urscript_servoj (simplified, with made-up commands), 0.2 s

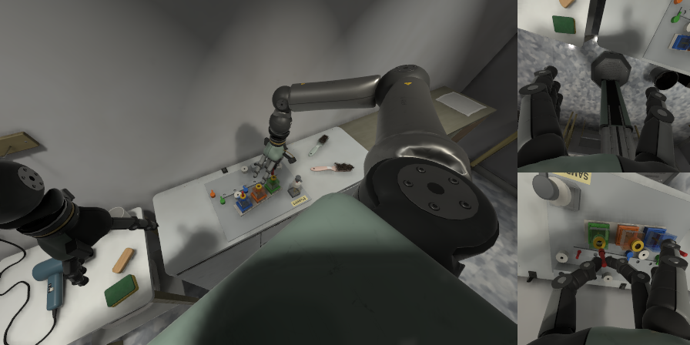R joints 86 70 -105 103 -70 -2 26, 452 -402 179, -1 8 -100, -12 99 8, 1, tips 0 -10 144, 23 86 142, 0 8 146, -23 83 143. L joints 122 33 -107 131 -73 21 -83, 390 123 382, 0 0 -100, 0 -100 0, 126, tips 0 76 145, 23 -74 147, 0 -74 147, -23 -74 147. Torso joints 881. Base. Head -39 53. Camera 111 -49 799, 47 -38 -80, -63 -78 0
right: servoj([1.5056, 1.2206, -1.8305, 1.8053, -1.2296, -0.0267, 0.4548])
right: rq_move(253)
right: set_thumb([0.000, -0.010, 0.144])
right: set_index([0.023, 0.086, 0.142])
right: set_middle([0.000, 0.008, 0.146])
right: set_ring([-0.023, 0.083, 0.143])
left: servoj([2.1342, 0.5835, -1.8662, 2.2898, -1.2803, 0.3662, -1.4501])
left: rq_move(0)
left: set_thumb([0.000, 0.076, 0.145])
left: set_index([0.023, -0.074, 0.147])
left: set_middle([0.000, -0.074, 0.147])
left: set_ring([-0.023, -0.074, 0.147])
set_torso([0.881])
set_base([0.000, 0.000, 0.0000])
set_head([-0.6796, 0.9264])

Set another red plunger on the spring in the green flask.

right: servoj([1.4902, 1.2331, -1.8355, 1.8099, -1.2187, -0.0322, 0.4449])
right: rq_move(255)
right: set_thumb([0.000, 0.017, 0.127])
right: set_middle([0.000, -0.032, 0.115])
right: set_ring([-0.023, 0.080, 0.144])
left: servoj([2.1328, 0.5839, -1.8684, 2.2868, -1.2803, 0.3650, -1.4539])
set_base([0.000, 0.000, -0.0002])
